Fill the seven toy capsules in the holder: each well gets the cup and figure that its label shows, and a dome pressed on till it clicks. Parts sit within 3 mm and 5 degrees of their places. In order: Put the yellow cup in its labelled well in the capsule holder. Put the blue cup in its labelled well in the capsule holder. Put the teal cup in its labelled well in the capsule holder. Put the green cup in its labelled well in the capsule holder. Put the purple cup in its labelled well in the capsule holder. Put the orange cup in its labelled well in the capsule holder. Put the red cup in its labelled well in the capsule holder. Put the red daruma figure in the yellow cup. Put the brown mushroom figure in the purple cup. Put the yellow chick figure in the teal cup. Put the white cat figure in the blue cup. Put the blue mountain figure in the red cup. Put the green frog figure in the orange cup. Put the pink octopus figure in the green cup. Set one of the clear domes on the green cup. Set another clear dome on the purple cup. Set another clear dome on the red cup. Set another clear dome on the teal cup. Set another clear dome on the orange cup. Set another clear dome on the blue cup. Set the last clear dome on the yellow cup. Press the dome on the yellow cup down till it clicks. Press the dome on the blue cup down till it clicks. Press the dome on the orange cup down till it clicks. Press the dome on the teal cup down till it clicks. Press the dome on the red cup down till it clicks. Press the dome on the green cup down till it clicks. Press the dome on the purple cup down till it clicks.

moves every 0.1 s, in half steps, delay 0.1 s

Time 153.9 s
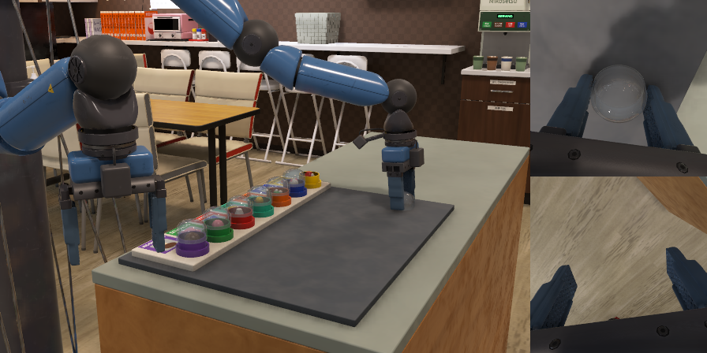C516 R450577424500600500593500538094e391544471 L572605555508599494555501584054e492519571

L500498500500500500497
hold
L497486503
L489460507
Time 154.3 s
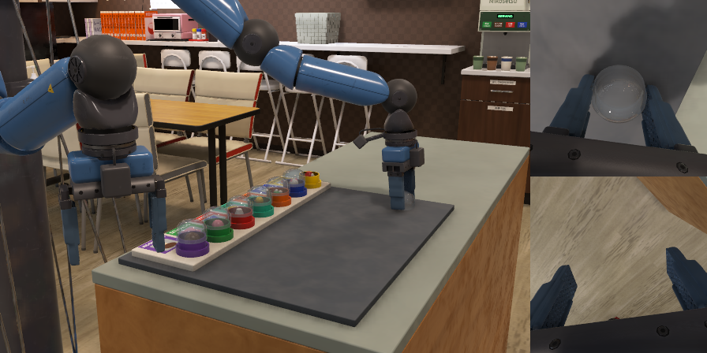C516 R450577424500600500593500538094e391544471 L572605555508599494555501584051e493519571

L475446517
L454448529
L436454539
L422468549
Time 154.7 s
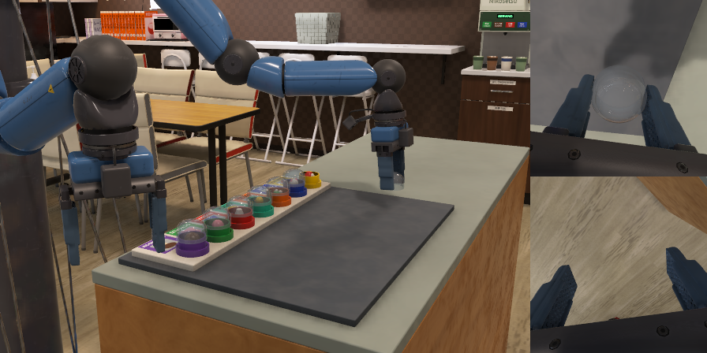C516 R450577424500600500593500538094e391544471 L564594560509599494555500584051e482530574

L411482556
L406492559
L405498561
L403502560
